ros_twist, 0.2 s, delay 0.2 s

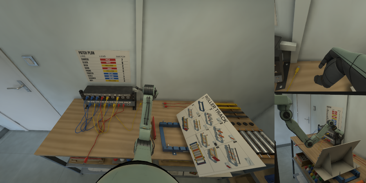R 710 -99 168, 11 13 -98, 81 -59 1, 16, tips 19 31 149, 20 81 150, 8 52 89, -14 48 80. Base. Head 0 41. Camera 114 0 782, 75 0 -66, 0 -100 0

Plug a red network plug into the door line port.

twist: {linear: {x: 0.018, y: -0.230, z: -0.052}, angular: {x: 0.04, y: 0.02, z: 0.51}}
gripper: {position: 0.016}
thumb: {thumb_x: 0.000, thumb_y: 0.000, thumb_z: 0.000}
index: {index_x: 0.000, index_y: 0.000, index_z: 0.000}
middle: {middle_x: 0.000, middle_y: 0.000, middle_z: 0.000}
ring: {ring_x: 0.000, ring_y: 0.000, ring_z: 0.000}
cmd_vel: {linear: {x: 0.000, y: 0.000}, angular: {z: 0.00}}
head: {pan: 0.00, tilt: 0.00}
